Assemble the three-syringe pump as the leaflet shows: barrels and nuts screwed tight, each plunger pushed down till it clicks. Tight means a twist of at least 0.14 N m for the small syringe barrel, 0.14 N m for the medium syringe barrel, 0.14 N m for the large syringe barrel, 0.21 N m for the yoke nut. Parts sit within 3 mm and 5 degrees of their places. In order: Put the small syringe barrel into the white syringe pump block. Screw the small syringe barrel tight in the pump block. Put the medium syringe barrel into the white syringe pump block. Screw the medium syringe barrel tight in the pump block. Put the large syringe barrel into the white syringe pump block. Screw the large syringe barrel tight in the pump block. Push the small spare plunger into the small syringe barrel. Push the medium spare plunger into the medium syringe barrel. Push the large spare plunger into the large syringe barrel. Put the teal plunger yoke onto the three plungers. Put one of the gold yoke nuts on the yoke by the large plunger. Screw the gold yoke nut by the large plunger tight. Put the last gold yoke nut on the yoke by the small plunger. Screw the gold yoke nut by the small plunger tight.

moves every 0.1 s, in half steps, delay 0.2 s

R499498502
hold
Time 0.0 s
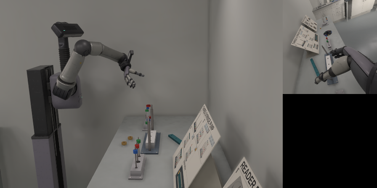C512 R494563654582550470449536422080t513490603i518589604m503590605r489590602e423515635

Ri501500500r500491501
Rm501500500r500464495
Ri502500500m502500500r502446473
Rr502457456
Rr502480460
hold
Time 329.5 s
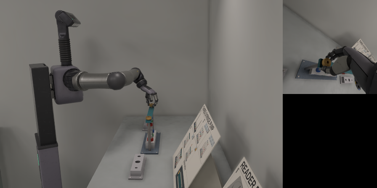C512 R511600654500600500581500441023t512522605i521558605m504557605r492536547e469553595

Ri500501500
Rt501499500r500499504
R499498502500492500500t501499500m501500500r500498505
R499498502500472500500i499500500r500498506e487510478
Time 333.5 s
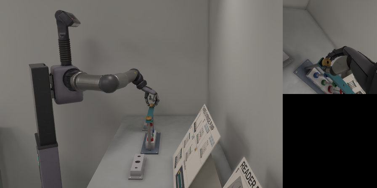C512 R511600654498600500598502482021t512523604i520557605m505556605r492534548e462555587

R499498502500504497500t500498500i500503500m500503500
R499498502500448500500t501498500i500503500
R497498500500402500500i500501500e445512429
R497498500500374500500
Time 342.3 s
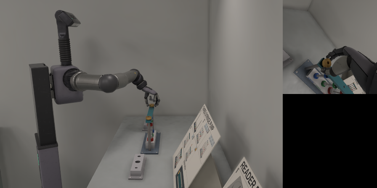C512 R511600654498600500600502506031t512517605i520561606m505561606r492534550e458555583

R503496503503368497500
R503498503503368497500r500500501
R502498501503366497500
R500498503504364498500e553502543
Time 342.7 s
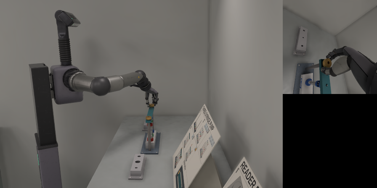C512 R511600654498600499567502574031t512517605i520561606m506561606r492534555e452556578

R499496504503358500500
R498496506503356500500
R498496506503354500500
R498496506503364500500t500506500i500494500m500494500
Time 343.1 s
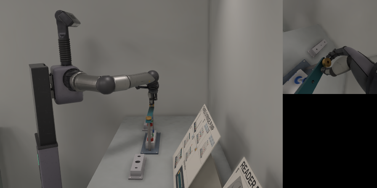C512 R512600653500600499497501600031t512517605i520561606m506561606r492534555e459556584

R497496503503384500500
R497498503502424501500t500506500i500494500m500494500
R497498500500480500500t500501500i500496500m500499500
R497498500500536500500t500506499i499497499m500498499e484504473
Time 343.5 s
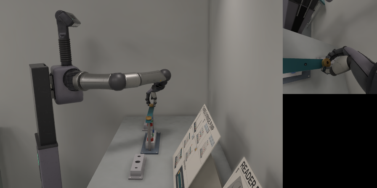C512 R512600654500600500428500569024t512520605i520557606m506557606r492534555e470555598

R497498497498586499500t501511497i499495498m499496498r500500498
R497498497498618499500t502515496i499493498m499494498
R497498500500636500500m500494497r500500497
R496498502500642500500m500493497
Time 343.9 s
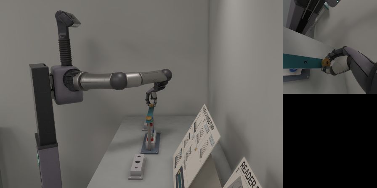C512 R512600654500600500432500573022t511521605i520556605m505555606r492534555e470555597

R496498502503642500500r500500498
R496498502503640500500r500500498
R496498502504636498500
R495498503503634497500r500500498
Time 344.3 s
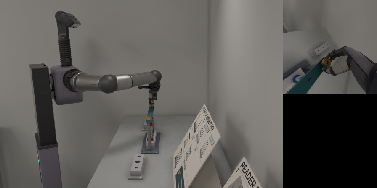C512 R512600654500600498503502600020t511522605i520556606m505555605r492534552e458555583

R495498503503632497500
R496498505501632498500t504512497r500500498
R496498505501636498500
R496498505500640497500e557492547
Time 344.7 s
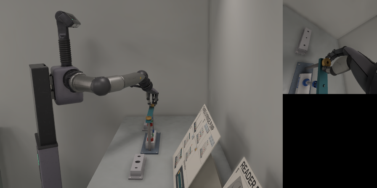C512 R512600654499600499572502570020t511523604i520556606m505556605r492534550e452556578

R498498506501644496500t505512497i498492498m500493498r500501499
R498498506501644496500t504511497i499493498m500494498
R499498504498628496500t501505499i500497499m500498499
R499498504497604497500t499500500i500501500m500501500r500499501
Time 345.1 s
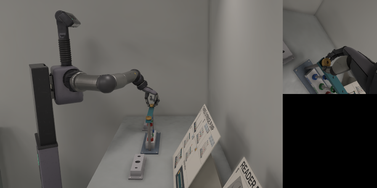C512 R511600654498600500600502499021t511523605i520556606m505556605r492534548e459554584

R499498504497568497500t500499500i500502500m500502500
Rt501497500i500504500m500503500
R499498502498514499500t501496500i500505500m500504500
Rt501497500
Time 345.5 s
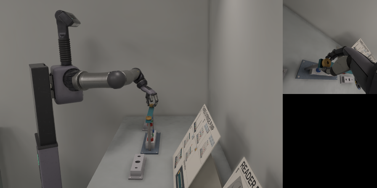C512 R512600654500600500580501440024t509521605i520557606m505558605r492534549e469552596

Ri500502500m500501500r500500502
Rt501500500r500500504
R497498503500492500500t501500500i500499500r500500505
R499498502500470500500t501500500r500500504
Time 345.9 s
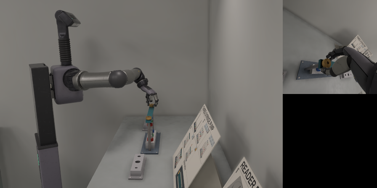C512 R512600654500600500576500435031t511517605i520562606m505561605r492534549e470552597

R497498500500440500500r500500503
R497498500500406500500t501500500
R497498500500380500500
R497498500500364500500
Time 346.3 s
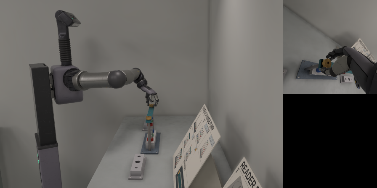C512 R512600654500600500585500447031t512517605i520561605m505561605r492534554e468552595

R497498500501360498500
R499496502501362498500
R499496502503366497500
R502496501504368498500
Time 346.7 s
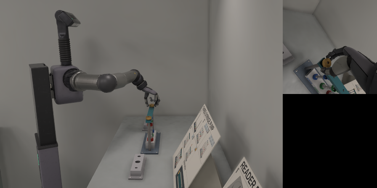C512 R511601654499600499599502516031t512517605i520561605m505561605r492534555e457554582

R502496501504368498500
R503496503503366497500e526502519
R500496503503364497500
R500496503504360498500
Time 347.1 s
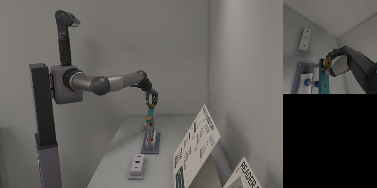C512 R511601654499600499560502580031t512517605i520561605m505561605r492534555e452556578

R499494504503358500500e572498570
R498494506503356500500
R498498506503356500500t500503500i499497500m500497500
R497498503503374500500t500506500i499494500m500495500
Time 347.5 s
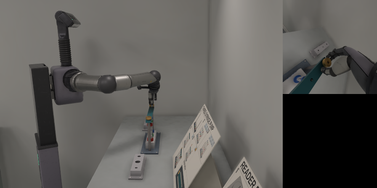C512 R512600653500600499487501599031t512517605i520561605m505561605r492534555e460555585

R497498503502398501500m500495500
R496498502500452500500t500505500i500494500m500495500
R497498500500506500500t500503499i500498499m500499499
R497498500498564499500t500508498i500497499m500498499r500500499
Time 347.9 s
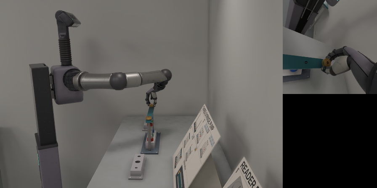C512 R512600654500600500424500565023t513521605i520557606m505557606r492534555e471554599

R498498499500606500500t500513496i499495498m500496498r500500497e447506420
R497498500500630500500t501514496i499493498m500494498
R497498500500640500500m500493498
R497498503500642500500t503512497i499492498r500500498
